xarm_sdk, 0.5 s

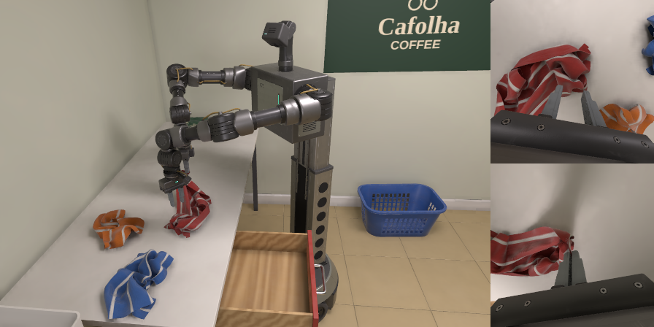R 496 -189 942, 1 0 -100, -44 -90 0, 2. L 620 41 933, -1 0 -100, 97 24 -1, 35. Base. Camera 888 1254 1723, -39 -80 -46, -89 46 -4
right.set_servo_cartesian([495.7, -189.1, 941.8, -179.8, -0.2, -26.2])
right.set_gripper_position(17)
left.set_servo_cartesian([619.5, 41.3, 932.6, -179.6, 0.0, 103.7])
left.set_gripper_position(268)
base.move(0.0, 0.0, 0.0)

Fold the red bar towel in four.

right.set_servo_cartesian([494.5, -190.3, 941.4, -179.8, -0.2, -25.2])
right.set_gripper_position(2)
left.set_servo_cartesian([619.7, 39.7, 931.3, -179.6, 0.0, 104.6])
